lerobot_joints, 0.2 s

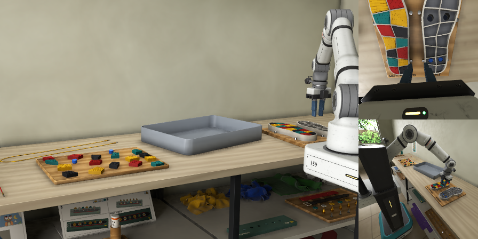R joints 126 45 81 0 54 -34, -312 -512 127, 0 -1 -100, -100 4 0, 30. Torso joints 507. Base. Camera 1254 1013 492, -47 -86 -19, -88 48 1
{"j1.pos": 126.0, "j2.pos": 44.8, "j3.pos": 80.7, "j4.pos": 0.2, "j5.pos": 54.2, "j6.pos": -33.7, "grip.pos": 27, "t1.pos": 506.6, "forward.pos": 0.0, "left.pos": 0.0, "turn_left.pos": 0.0}

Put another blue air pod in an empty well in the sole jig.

{"j1.pos": 125.9, "j2.pos": 44.5, "j3.pos": 81.1, "j4.pos": 0.1, "j5.pos": 54.0, "j6.pos": -33.5, "grip.pos": 27, "t1.pos": 506.6, "forward.pos": 10.8, "left.pos": 0.0, "turn_left.pos": 0.0}
